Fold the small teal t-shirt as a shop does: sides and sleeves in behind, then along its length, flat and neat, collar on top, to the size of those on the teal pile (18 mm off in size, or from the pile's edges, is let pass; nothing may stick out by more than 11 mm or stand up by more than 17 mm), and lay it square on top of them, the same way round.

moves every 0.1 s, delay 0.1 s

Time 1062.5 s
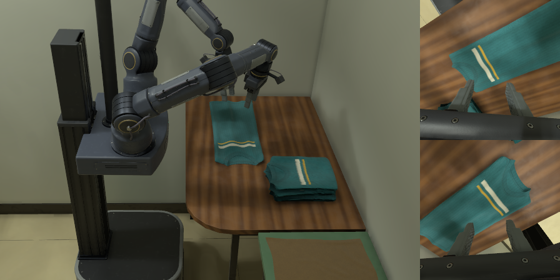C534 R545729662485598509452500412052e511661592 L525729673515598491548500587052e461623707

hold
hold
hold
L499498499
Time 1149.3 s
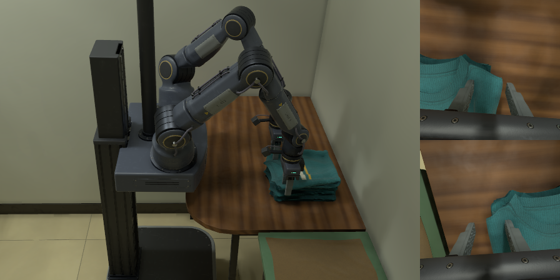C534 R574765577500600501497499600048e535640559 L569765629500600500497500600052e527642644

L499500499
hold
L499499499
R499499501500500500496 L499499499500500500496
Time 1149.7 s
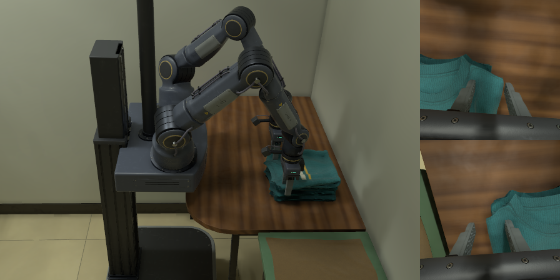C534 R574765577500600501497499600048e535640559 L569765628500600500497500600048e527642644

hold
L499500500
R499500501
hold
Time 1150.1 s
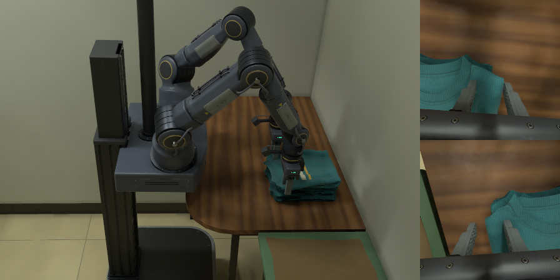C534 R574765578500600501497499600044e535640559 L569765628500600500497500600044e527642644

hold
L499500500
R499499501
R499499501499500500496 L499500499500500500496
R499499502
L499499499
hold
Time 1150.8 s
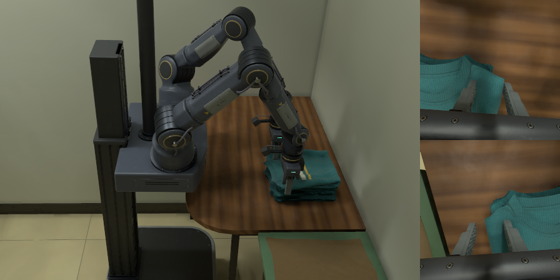C534 R574765578500600500497500600044e535640560 L569765627500600500497500600044e527642644

hold
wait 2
R499499501 L499500500
R499499502500500500496 L499500499500500500496
hold
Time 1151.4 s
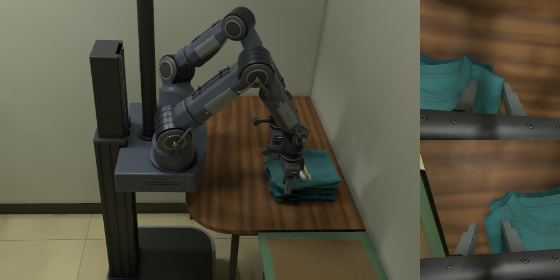C534 R574765578500600500497500600040e535640560 L569765627500600500497500600040e527642643

R499500502
hold
L500500500
hold
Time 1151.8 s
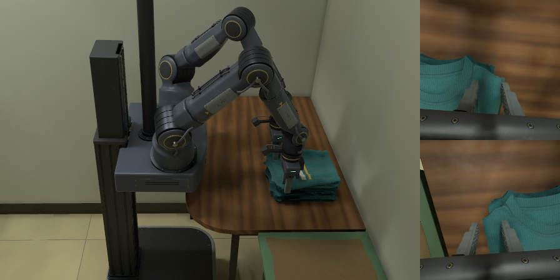C534 R574765579500600500497500600036e535640560 L569765627500600500497500600036e527642643

hold
L499499500
R499499501500500500496 L499499499500500499496
R499499502
L499500500500500500500
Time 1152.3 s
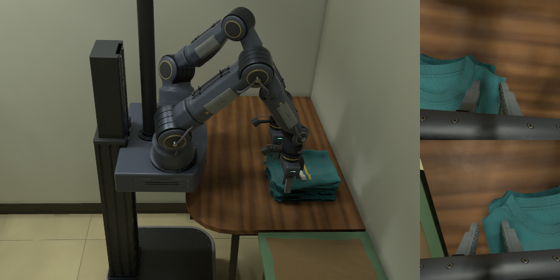C534 R574765579500600500497500600036e535640560 L569765626501600500497500600032e527642643

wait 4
R499500501 L499500500
R499500501500500500496 L499500499500500500496
R499499502
L499499499
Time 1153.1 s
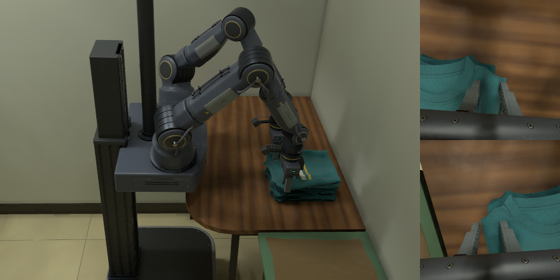C534 R574765579500600500497500600032e535641561 L569765626500600500497500600032e527642643

hold
hold
hold
hold
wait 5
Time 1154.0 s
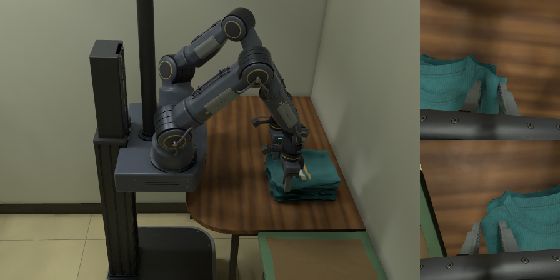C534 R574765580500600500497500600029e535640561 L569765626500600500497500600028e527642643

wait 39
R499500501 L499500500
R499500502500500500495 L499500499500500500496
hold
hold
R499499501
hold
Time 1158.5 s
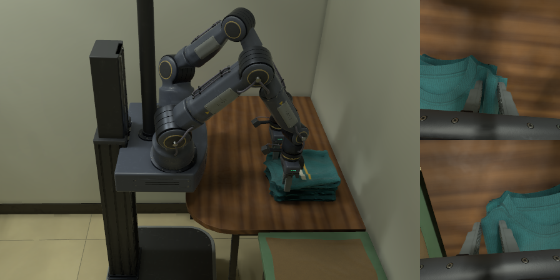C534 R574765580499600500497500600025e535641561 L569765625500600500497500600024e527642642

hold
L499500500
hold
R499499501500500499496 L499499499500500500496
R499499502
R499498502500500500500 L500498499500500500496
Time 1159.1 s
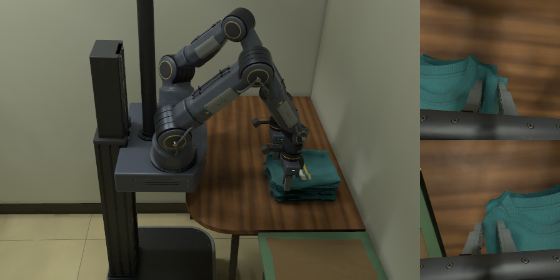C534 R574765580500600500497500600024e535640561 L569765625500600500497500600024e527642642

R499498502
R500499502 L499499499
hold
hold
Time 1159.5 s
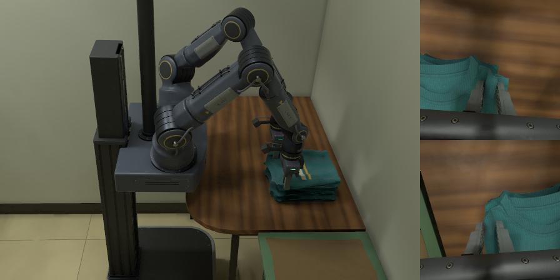C534 R574764581500600500497500600020e535640561 L569765625500600500497500600020e527642642

R499499501500500500496 L499500500500500499496
hold
hold
L499499500
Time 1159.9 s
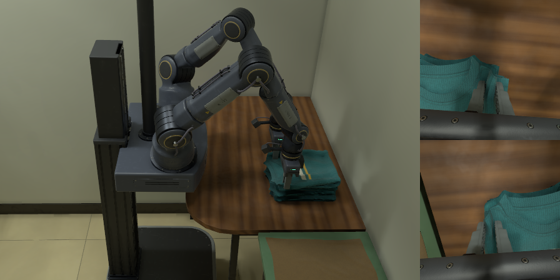C534 R574764581500600501497499600016e535640561 L569765624501600500497500600016e526642642

hold
R499499501
R499499502500500500496 L499500499500500500495
hold
R499500502
L499499500
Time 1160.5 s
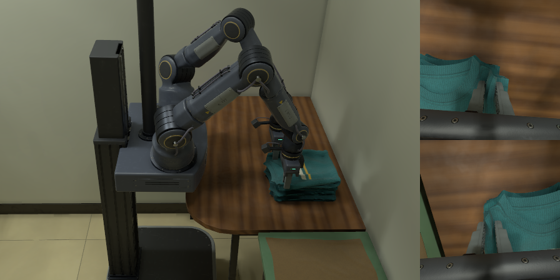C534 R574764581499600501497499600015e535640561 L569765624501600500497500600016e526642641

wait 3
R499499501 L499500500
R499499501500500500494 L500500500500500500494
R499499502500500500494 L499499499500500500494
R499498502500500499494 L499499499500500500494
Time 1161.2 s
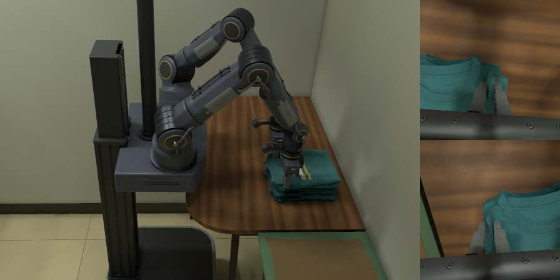C534 R574764582499600501497499600012e535640562 L569765624501600500497500600012e526642641

L499499499
R499499502
L499499500
L499499499
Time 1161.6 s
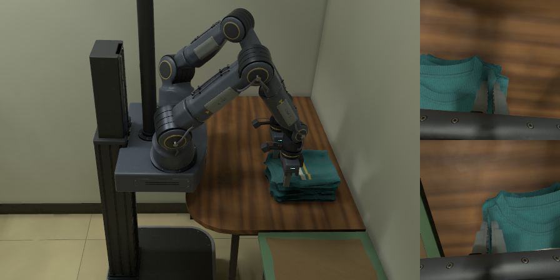C534 R574764582500600501497499600005e535640562 L569764623501600500497500600007e526642641

R499499501
hold
L499500501
hold
hold
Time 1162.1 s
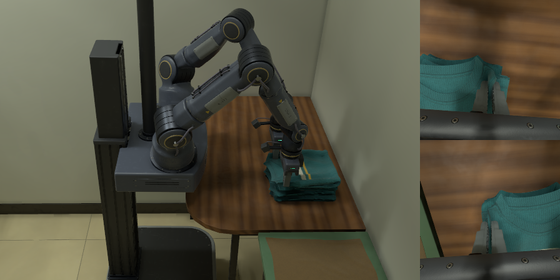C534 R574764583500600501497499600005e535640562 L569764623501600500497500600007e526642641

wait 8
L499499500500500500508
hold
L499500500500500501500
L499500501
hold
hold
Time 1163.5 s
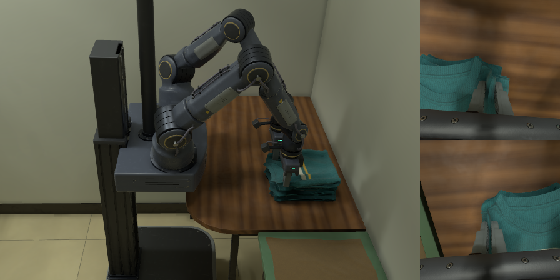C534 R574764583500600501497499600005e535640562 L569764623500600500497500600015e526643641

hold
L498499500
L497499500
L495499500
L494499501
L493498501
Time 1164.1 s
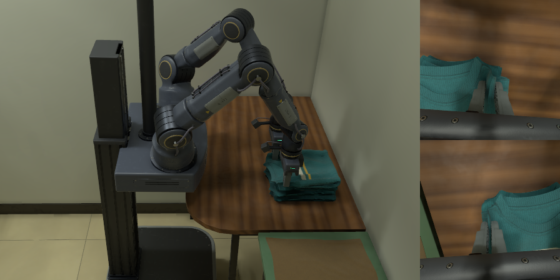C534 R574764583500600501497499600005e535640562 L569764623500600500497500600015e526642641

L492498501
L492498500
L492499500
L494499500
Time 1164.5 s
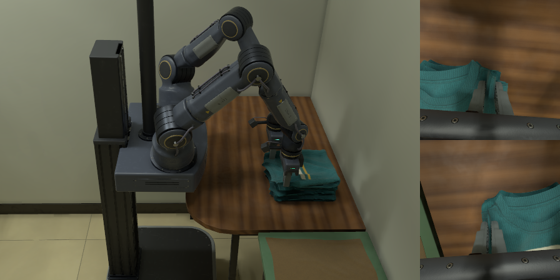C534 R574764583500600501497499600005e535640562 L566764623500600500497500600015e524641641

L496499500500500500493
L498498501500500500493
L499497501500500500493
L499496501
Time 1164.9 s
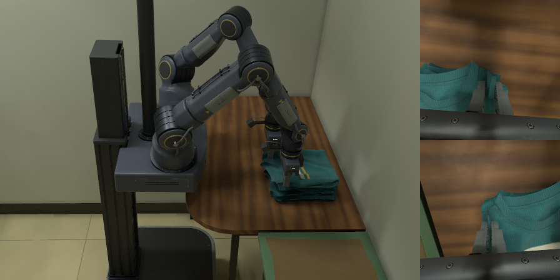C534 R574764583500600501497499600005e535640562 L564763623500600500497500600015e524640641

hold
L499498501
hold
hold
L499499500
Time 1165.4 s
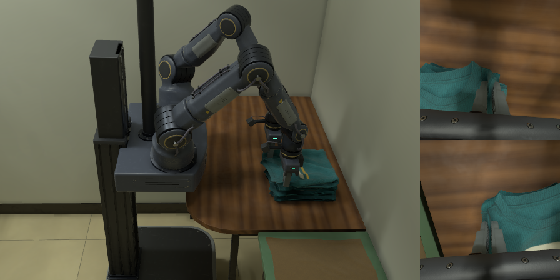C534 R574764583500600501497499600005e535640562 L564762623500600500497500600008e523640641

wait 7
L501500501
L503500501
L506501501
L508502501
